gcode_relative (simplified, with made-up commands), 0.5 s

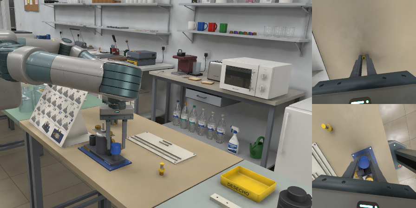R 388 -374 85, 0 0 -100, -86 51 0, 48. L 643 10 17, -1 0 -100, 100 0 -1, 15. Base. Camera -245 -1275 590, 66 70 -28, 74 -67 5

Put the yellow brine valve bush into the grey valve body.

T1 G91 G1 X5.5 Y0.9 Z0.2 A0.1 B-0.1 C58.3 S47.8
T2 G91 G1 X0.0 Y0.0 Z0.0 A0.0 B0.0 C0.0 S9.1
